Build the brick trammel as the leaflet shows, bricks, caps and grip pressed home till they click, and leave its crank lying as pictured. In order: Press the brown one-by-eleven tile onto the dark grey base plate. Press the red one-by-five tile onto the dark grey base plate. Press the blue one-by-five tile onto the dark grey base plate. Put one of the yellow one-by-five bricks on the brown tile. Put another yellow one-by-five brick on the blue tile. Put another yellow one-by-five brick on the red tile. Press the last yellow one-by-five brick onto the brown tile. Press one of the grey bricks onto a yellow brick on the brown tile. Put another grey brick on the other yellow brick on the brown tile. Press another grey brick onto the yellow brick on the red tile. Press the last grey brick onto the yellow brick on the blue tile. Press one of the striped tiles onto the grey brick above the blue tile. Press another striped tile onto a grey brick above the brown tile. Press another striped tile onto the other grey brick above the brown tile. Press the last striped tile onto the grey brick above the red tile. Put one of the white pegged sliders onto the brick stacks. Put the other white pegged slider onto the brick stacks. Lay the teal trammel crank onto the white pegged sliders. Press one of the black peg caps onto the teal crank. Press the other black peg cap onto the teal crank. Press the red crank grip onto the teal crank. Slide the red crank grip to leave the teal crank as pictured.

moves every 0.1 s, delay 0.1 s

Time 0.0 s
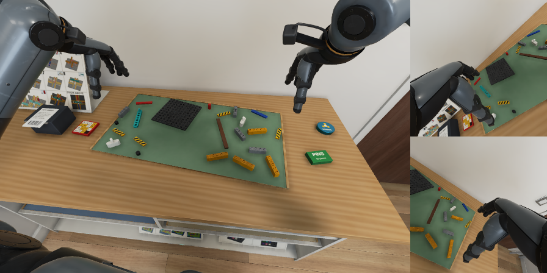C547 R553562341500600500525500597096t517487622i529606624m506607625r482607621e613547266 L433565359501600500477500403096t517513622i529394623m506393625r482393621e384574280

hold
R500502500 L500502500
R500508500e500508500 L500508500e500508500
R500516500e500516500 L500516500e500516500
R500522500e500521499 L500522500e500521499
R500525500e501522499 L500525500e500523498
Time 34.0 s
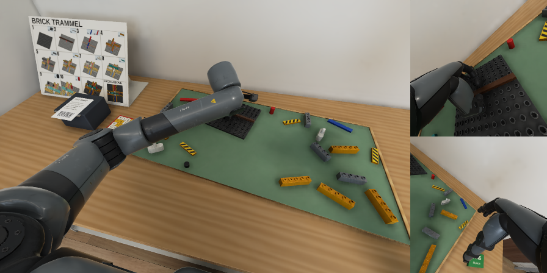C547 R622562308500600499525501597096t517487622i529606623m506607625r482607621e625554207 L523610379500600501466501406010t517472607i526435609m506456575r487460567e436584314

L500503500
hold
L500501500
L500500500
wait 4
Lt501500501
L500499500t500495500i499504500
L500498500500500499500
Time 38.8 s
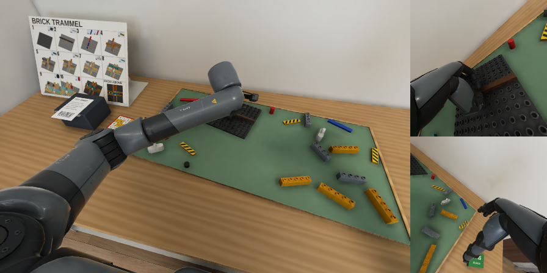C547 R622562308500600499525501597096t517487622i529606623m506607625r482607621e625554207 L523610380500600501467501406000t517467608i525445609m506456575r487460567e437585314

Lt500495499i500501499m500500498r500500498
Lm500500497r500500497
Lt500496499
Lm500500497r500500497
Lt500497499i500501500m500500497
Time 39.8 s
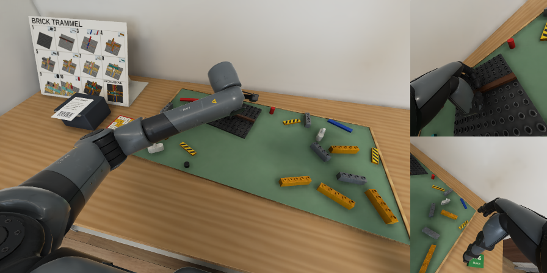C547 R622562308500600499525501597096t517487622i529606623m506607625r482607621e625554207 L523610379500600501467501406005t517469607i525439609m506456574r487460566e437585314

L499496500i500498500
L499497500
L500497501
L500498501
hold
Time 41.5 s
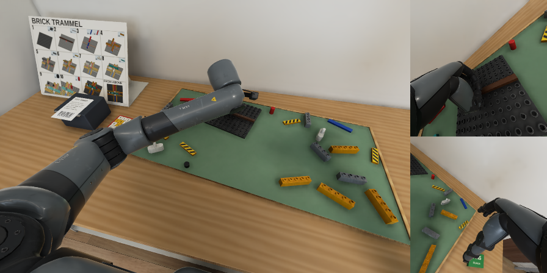C547 R622562308500600499525501597096t517487622i529606623m506607625r482607621e625554207 L522609380500600501467501406000t517461607i524449609m506456575r487460566e437584314

L498523500500500501500t501496498i499507496m500500498r500500498
L498525501t502491496i499511493m500500497r500500497
L498525501t503487495i499514491
Lm500500497r500500497
Li499513493m500500497r500500497
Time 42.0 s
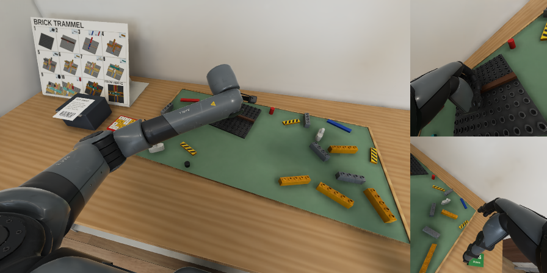C547 R622562308500600500525500597096t517487622i529606623m506607625r482607621e625554208 L523611381501600503466504406000t516460604i524450606m506456572r487460564e436586315

Lt503488497m500500497
Lm500500497r500500497
Lm500500497r500500497
Lm500500497
L500503504499500500500m500500497r500499498
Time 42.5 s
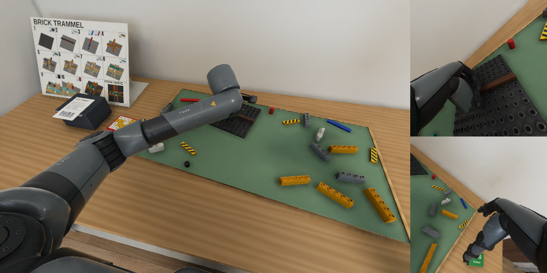C547 R622562308500600500525500597096t517487622i529606623m506607625r482607621e625554208 L523611381501600503466503406000t516460604i524451606m506456568r487460560e436586315

Lm500500497r500499498
Lt504488495m500500497
R500500500 Lt504487494m500499498r500499499
L499505499
Lr500499499
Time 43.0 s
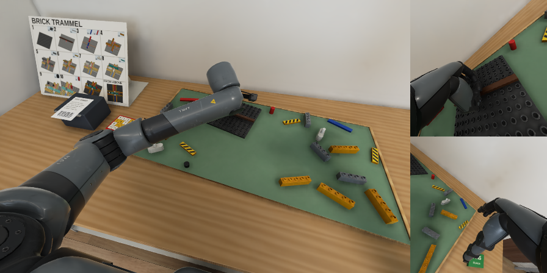C547 R622562308500600499525500597096t517487622i529606623m506607625r482607621e625554207 L523610381502600503466503406000t515458605i524452608m506456564r487458557e436585314

L499502499499500501500t504490496i499509494m500499498r500499498
L499499499499500502500t503496499i500505497m500499497
L499502499499500502500t502501501i500500499r500499498
L498509499t501503501i500498500m500501502r500500501
L498516499m500502505r500501504
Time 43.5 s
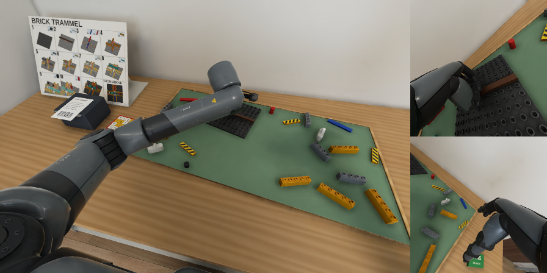C547 R622562308500600499525501597096t517487622i529606623m506607625r482607621e625554207 L523610380500600501466501406000t515458606i524451608m506454561r486457555e437585314

L497522499t502499500i500503498m500502506r500502505
L497524500t503493497i500509495
Lt503488495i499512493m500500501r500500501
Lm500499498r500499498
Lt504488496i499512494
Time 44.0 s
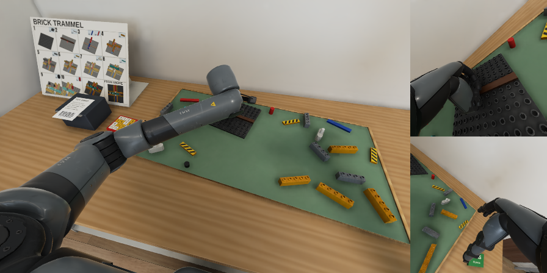C547 R622562308500600500525500597096t517487622i529606623m506607625r482607621e625554208 L523612381501600503466503406000t515458603i524450606m506456567r487458559e436586314

R500501503 Li499512494m500499498
hold
Li499513494m500500499r500499499
L497523500
L497525500
Lt505489497
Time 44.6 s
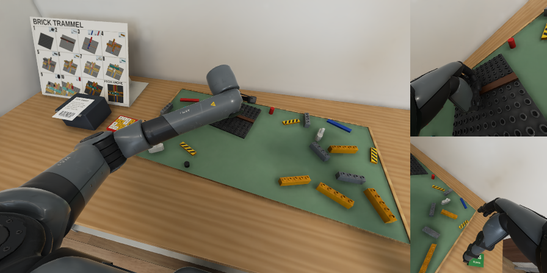C547 R622562308500600500525500597096t517487622i529606623m506607625r482607621e625554208 L523612381501600503466503406000t515457603i524452605m506455564r486457557e436586314

hold
L497524499
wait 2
L496528499
L496531499
hold
Lt505491498
L496531500
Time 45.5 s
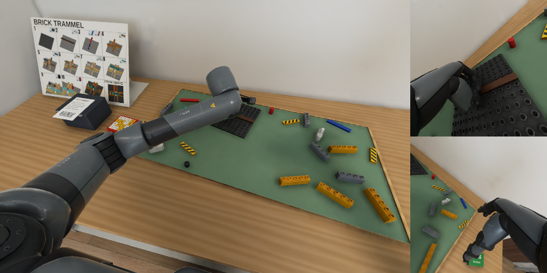C547 R622562308500600500525500597096t517487622i529606623m506607625r482607621e625554208 L523612382502600504466504406000t514455602i524453604m506455564r486457556e436587314

hold
Li499510497
hold
L496528499t505491498i499509497
L498512499t505497500i500504500m500501502r500501502
L499495500t503507504i501493504m500500506r500503506
L494487503498498502500t501514505i501485504m500501510r500501507
L487483508500494500500t502513504i501486503m500500509r500502507
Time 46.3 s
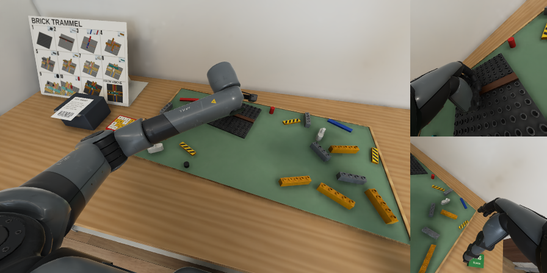C547 R622562308500600499525501597096t517487622i529606623m506607625r482607621e625554206 L522610380500600501467501406000t515458604i524450607m506456567r487459560e437585313

L472487515501490500500t502510503r500501505e488492501
L458491523501487500500e482492500
L448496529500484500500m500500501e480494498
L445500531500483500500
L447501530500484500500
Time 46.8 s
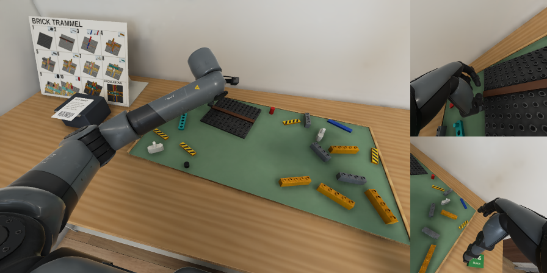C547 R622562308500600499525501597096t517487622i529606623m506607625r482607621e625554207 L501605392500600501490501401007t517470608i525437609m506456575r487460566e430582314

L453501527500485500500
L464501520500488500500
L477501513500493500500
L489501506
L497500501501499501500
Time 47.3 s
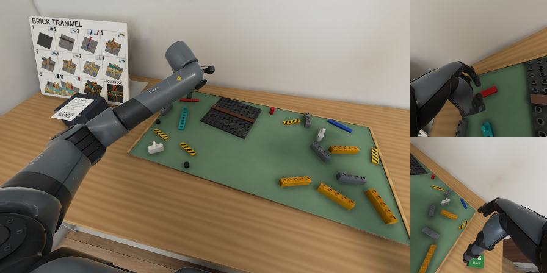C547 R622562308500600499525501597096t517487622i529606623m506607625r482607621e625554207 L481606403500600500511500401007t517470608i525437609m506456575r487460566e425581313

hold
L501500500500500500500
L500501500
L500502500t500502500i500498500
L499508501
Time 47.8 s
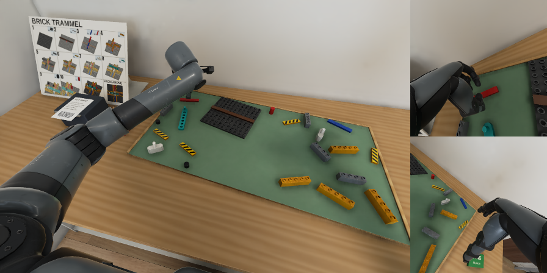C547 R622562308500600499525501597096t517487622i529606623m506607625r482607621e625554207 L481606403500600501511501401007t517470608i525437609m506456575r487460566e425581313

L498514501
L498516501
L499514501500499500500
L499511501
L500507500
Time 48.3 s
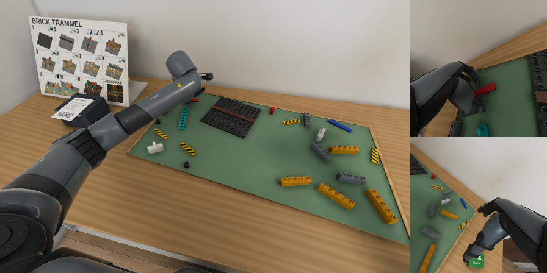C547 R622562308500600499525501597096t517487622i529606623m506607625r482607621e625554207 L480613404500600501512501401010t517472608i526435609m506456575r487460566e425583312

L500504500
hold
hold
L500501500
Lt501500500
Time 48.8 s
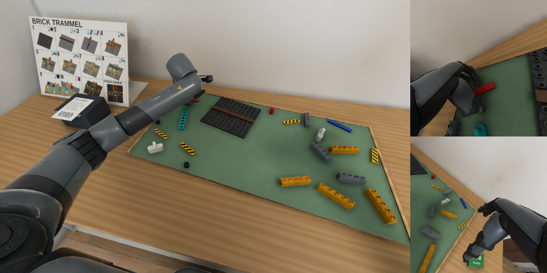C547 R622563308500600499525501597096t517487622i529606623m506607625r482607621e625554207 L480614404500600501512501401010t517472608i526435609m506456575r487460566e425584311

hold
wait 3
L500499500t500499500i500501500
L500497500t500495500i500505500
Le498496502
Li500505500
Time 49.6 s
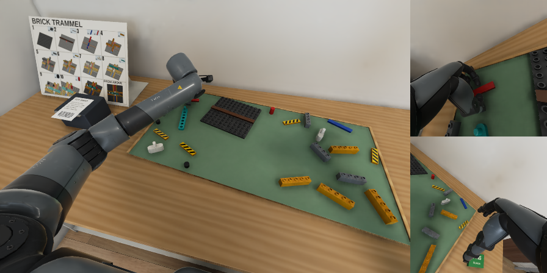C547 R622563308500600499525501597096t517487622i529606623m506607625r482607621e625554207 L480613404499600501512501401008t518471608i525437609m506456575r487460566e425584311

Li500505500
Li500505500
L500499500t500502499i500502499m500500499
Lm500500498r500500499
L500499500t500498499i500502498m500500497r500499498
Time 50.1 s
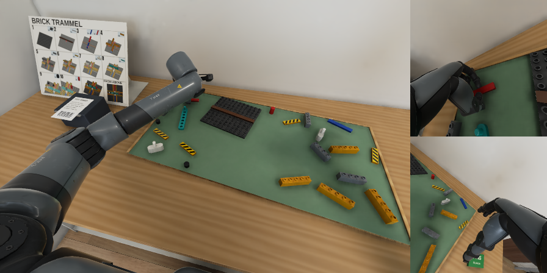C547 R622562308500600499525501597096t517487622i529606623m506607625r482607621e625554207 L480613404499600501512501401003t517469608i525443610m506456575r487460566e424582312

L500496500i500502499
L500489500m500500498r500499498
L500484499500501500500
L503483497500506500500r500500499
L507486493500512500500
